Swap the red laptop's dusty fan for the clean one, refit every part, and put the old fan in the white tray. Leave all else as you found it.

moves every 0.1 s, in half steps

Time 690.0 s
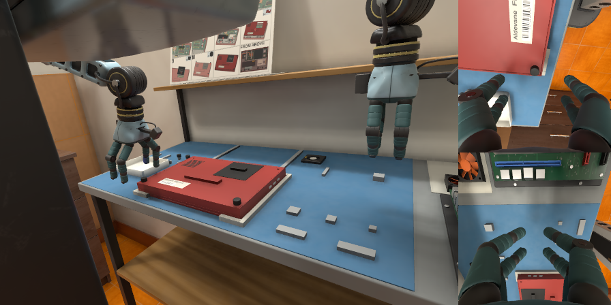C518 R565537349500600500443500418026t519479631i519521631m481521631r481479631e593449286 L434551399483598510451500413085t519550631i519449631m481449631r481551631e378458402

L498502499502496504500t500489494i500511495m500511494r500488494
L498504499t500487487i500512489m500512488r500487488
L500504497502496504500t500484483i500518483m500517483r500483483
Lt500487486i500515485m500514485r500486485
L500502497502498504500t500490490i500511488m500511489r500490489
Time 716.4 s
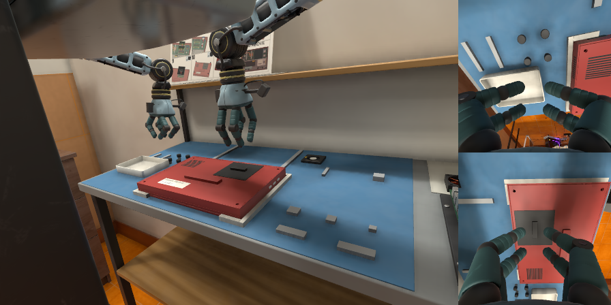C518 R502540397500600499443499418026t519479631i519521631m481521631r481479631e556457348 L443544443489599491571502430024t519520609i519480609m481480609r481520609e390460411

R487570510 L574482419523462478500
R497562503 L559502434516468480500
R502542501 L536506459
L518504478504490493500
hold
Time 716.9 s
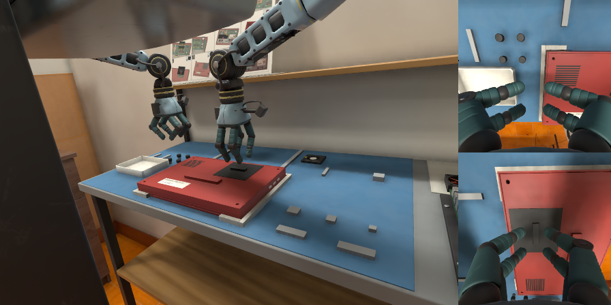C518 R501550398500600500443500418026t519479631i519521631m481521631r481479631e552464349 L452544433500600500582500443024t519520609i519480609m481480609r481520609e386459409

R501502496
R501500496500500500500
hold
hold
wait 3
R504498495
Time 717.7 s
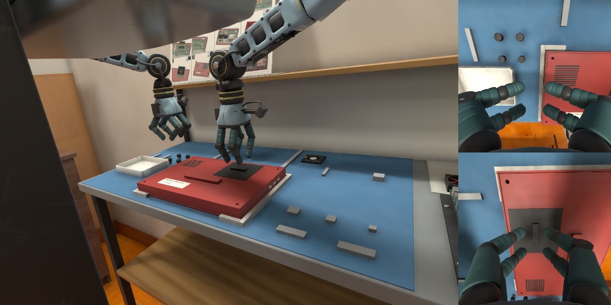C518 R501550398500600500443500418026t519479631i519521631m481521631r481479631e552464349 L452544433500600500582500443024t519520609i519480609m481480609r481520609e386459409

hold
hold
hold
hold
R498518496
R495534493500498500500
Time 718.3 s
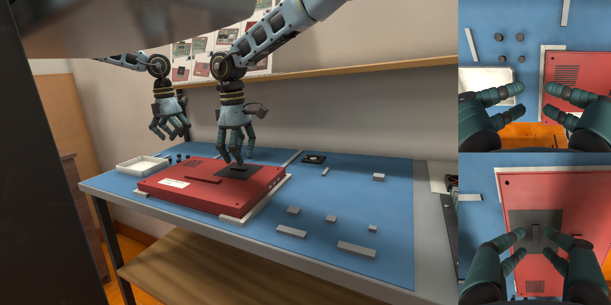C518 R501551398500600500443500418026t519479631i519521631m481521631r481479631e552464349 L452544433500600500582500443024t519520609i519480609m481480609r481520609e386459409

R495542493
R498536493
R501524496
hold
hold
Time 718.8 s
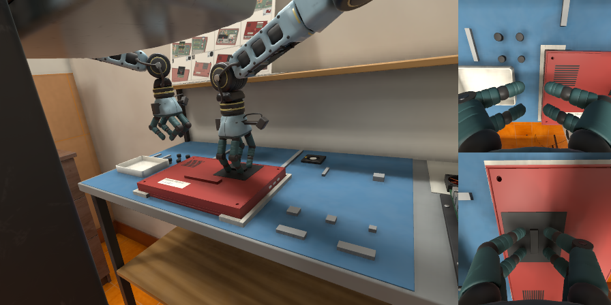C518 R501556397500600500443500418026t519479631i519521631m481521631r481479631e550468349 L452544433500600500582500443024t519520609i519480609m481480609r481520609e386459409

hold
hold
Rt500505500i500495500m500495500r500506500
hold
Rt500506500i500494500m500494500
Rt500506500i500494500m500494500r500506500
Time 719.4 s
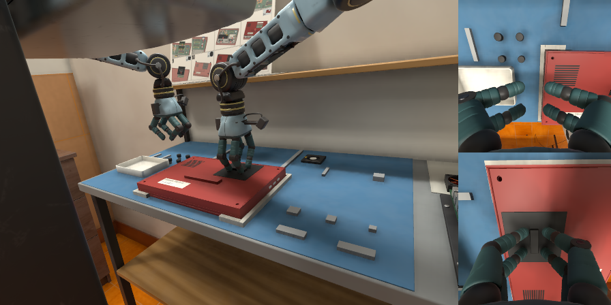C518 R501556397500600500443500418018t519485631i519519632m481516631r481480632e550468349 L452544433500600500582500443024t519520609i519480609m481480609r481520609e386459409

Rt500506500i500494500m500494500r500507500
Rt500503500i500493499m500494500r500507499
Rt500500499i500493499m500494500r500508499
Ri500493499m500499499r500508499
Ri500499499r500507499
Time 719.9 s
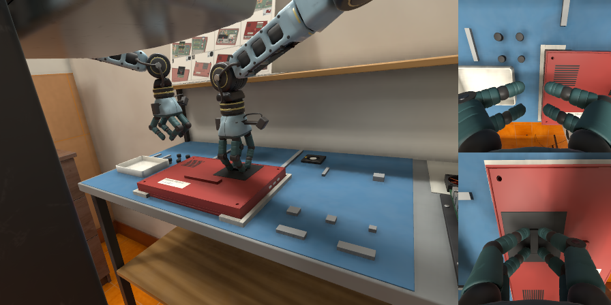C518 R501556397500600500443500418011t519486631i519513631m481512632r481486632e550468349 L452544433500600500582500443024t519520609i519480609m481480609r481520609e386459409

Rt500506498i500493497m500492497r500508497
Rt500515494i500480490m500478490r500520490
Rt500521490i500469482m500467481r500531482
Rt500521489i500469481m500467480r500531481
Rt500516492i500476487m500473485r500525487
Rt500511495i500483490m500481489r500518490
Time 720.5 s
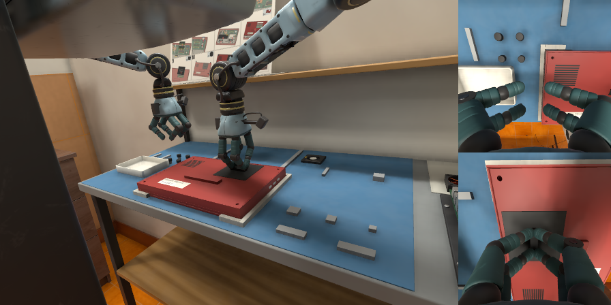C518 R501556397500600500443500418000t519492629i519506628m481506629r481493629e550468349 L452544433500600500582500443024t519520609i519480609m481480609r481520609e386459409

Rt500512494i500482489m500480488r500520489
Rt500513494i500480489m500479487r500521488
Rt500514493i500479487m500478486r500522487
Ri500478487m500477486
R501506496t500515492i500477486m500476484r500524485
R501504496t500516492i500476485m500475484r500525485
R503500497t500517491i500475484m500474483r500526484
Ri500474483m500473482r500527483
R501498496
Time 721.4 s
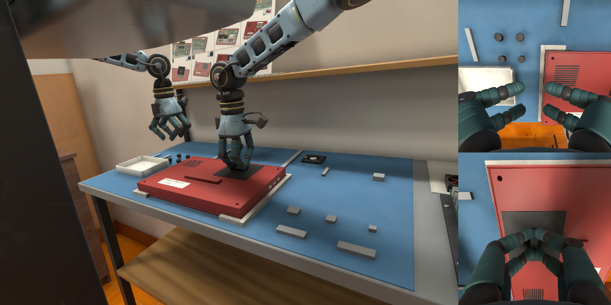C518 R501556397500600500443500418000t519492629i519506629m481506629r481493629e550468349 L452544433500600500582500443024t519520609i519480609m481480609r481520609e386459409

R501496496
hold
R501494496
R501492496
hold
R503490497
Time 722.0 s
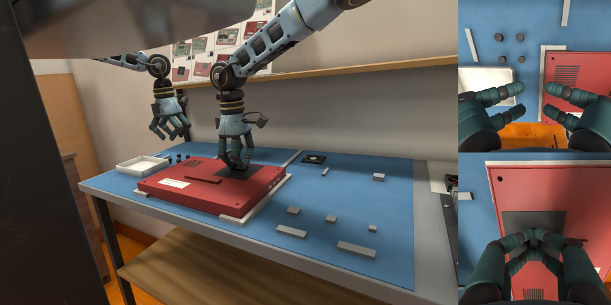C518 R501555397500600500443500418000t519492629i519506629m481506629r481492629e551467349 L452544433500600500582500443024t519520609i519480609m481480609r481520609e386459409

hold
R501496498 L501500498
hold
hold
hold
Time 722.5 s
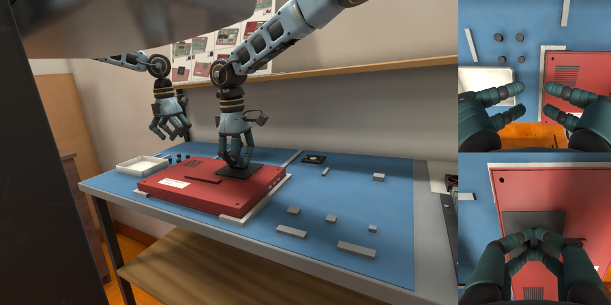C518 R501554397500600500443500418000t519492629i519506629m481506629r481492629e551467349 L453544433500600500582500443024t519520609i519480609m481480609r481520609e386459409

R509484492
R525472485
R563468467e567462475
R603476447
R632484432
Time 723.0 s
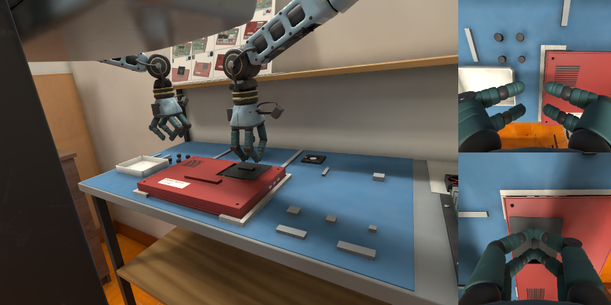C518 R512550392500600501443501418000t519494628i519504628m481504629r481494628e560462345 L452544433500600500582500443024t519520609i519480609m481480609r481520609e386460409

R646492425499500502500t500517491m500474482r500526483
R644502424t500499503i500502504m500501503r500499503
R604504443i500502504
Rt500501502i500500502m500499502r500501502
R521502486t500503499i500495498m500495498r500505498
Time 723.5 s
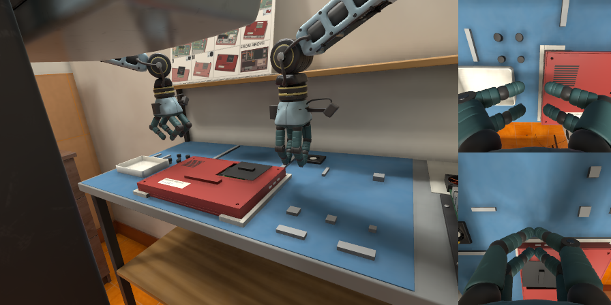C518 R533550381499600501443500418000t519493632i519507632m481506632r481492632e578458331 L453544433500600500582500443024t519520609i519480609m481480609r481520609e386460409

Rt500513494i500481490m500481490r500519490
hold
Rt500505498i500492497m500492497r500508497
Rt500502499i500496498m500496498r500504498
R498488499t500499499i500499498m500499498r500501498
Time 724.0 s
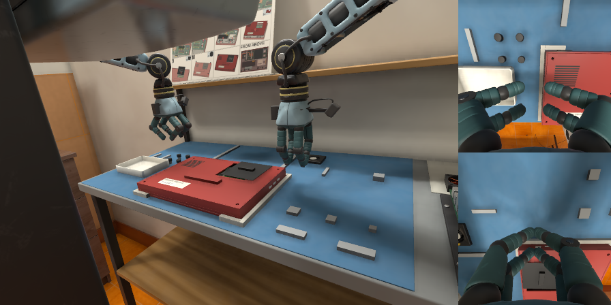C518 R534550381499600500443500418000t519493631i519506631m481505631r481493631e578458330 L453544433500600500582500443024t519520609i519480609m481480609r481520609e386460409

R492472501t500492500i500507500m500507500r500493500
R467466515t500486500i500515500m500515500r500487500
R439468530t500487501i500515501m500515501r500486501
R411480546t500492500m500511500r500490500
R389488557i500505500
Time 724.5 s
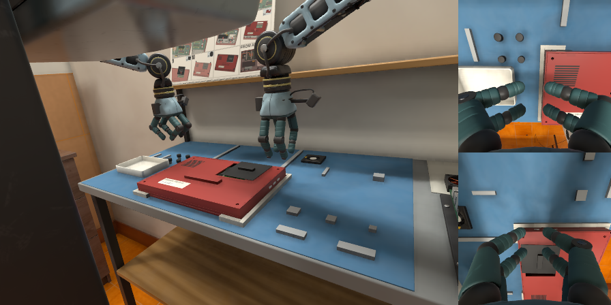C518 R524545387500600500443500418026t519479631i519521631m481521631r481479631e574457335 L453544433500600500582500443024t519520609i519480609m481480609r481520609e386460409

R388498556
R394504551t500501500m500500499r500501500
R423514535503500500500t500501500m500499500r500501500
R455526520
R481526508i500499500
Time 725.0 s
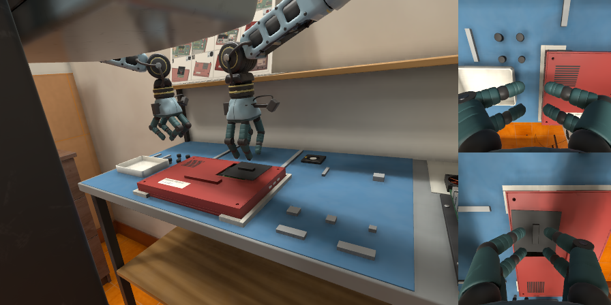C518 R507547395500600499443500418026t519479631i519522631m481521631r481479631e558461346 L452544433500600500582500443024t519520609i519480609m481480609r481520609e386460409

hold
hold
hold
hold
R498510496500504500500
R498522493500510500500
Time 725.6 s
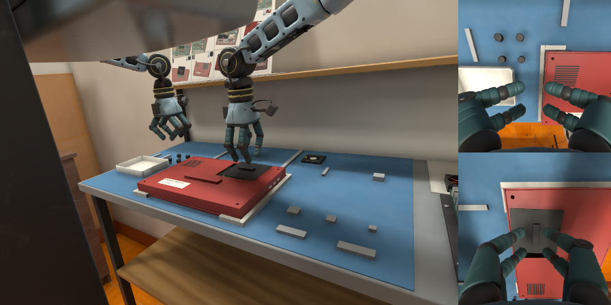C518 R506549395500600500443500418025t519479631i519521631m481521631r481479631e557463347 L453544433500600500582500443024t519520609i519480609m481480609r481520609e386460409

R498532493
R498534496
R498530496
R498522496
R500512497
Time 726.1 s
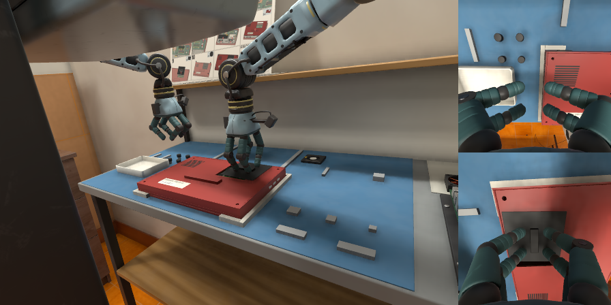C518 R506556395500600500440500420025t519479631i519521631m481521631r481479631e555466347 L453544433500600500582500443024t519520609i519480609m481480609r481520609e386460409

hold
Rm500501500
Ri500501500
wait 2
Rt500504500i500496500m500496500r500504500
hold
